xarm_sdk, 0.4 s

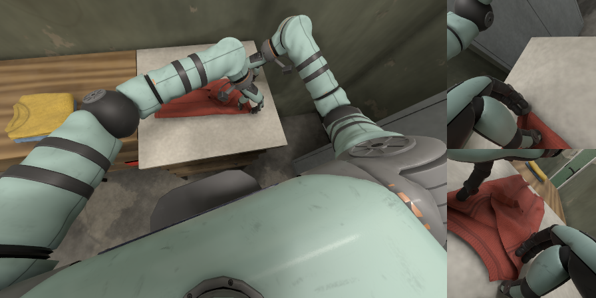R 493 -264 19, 2 8 -100, 29 95 8, 37, tips 13 15 104, 18 64 105, 3 65 106. L 377 -230 19, 3 7 -100, 47 88 8, 33, tips 13 -17 104, 18 -62 105, 3 -62 105. Base. Head -20 63. Camera 136 -24 477, 27 -16 -95, -34 -94 6
right.set_servo_cartesian([493.2, -264.3, 19.5, 175.4, 0.1, 163.3])
right.set_gripper_position(394)
right.move_thumb(12.6, 14.6, 104.4)
right.move_index(17.9, 64.5, 105.1)
right.move_middle(3.2, 64.5, 105.8)
left.set_servo_cartesian([376.5, -230.5, 19.0, 175.7, -0.3, 151.9])
left.set_gripper_position(347)
left.move_thumb(12.6, -16.7, 104.2)
left.move_index(17.9, -62.4, 104.9)
left.move_middle(3.4, -62.0, 104.9)
base.move(0.0, 0.0, 0.0)
head.move(-20.3, 63.0)

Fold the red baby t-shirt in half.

right.set_servo_cartesian([493.9, -264.3, 15.2, 175.4, 0.1, 163.3])
right.move_thumb(12.8, 14.4, 104.4)
right.move_index(17.9, 64.2, 105.6)
right.move_middle(3.3, 64.4, 105.8)
left.set_servo_cartesian([376.4, -230.5, 15.8, 175.7, -0.3, 151.9])
left.set_gripper_position(349)
left.move_thumb(12.8, -16.4, 104.1)
left.move_index(17.9, -62.5, 104.9)
left.move_middle(3.4, -61.9, 105.0)
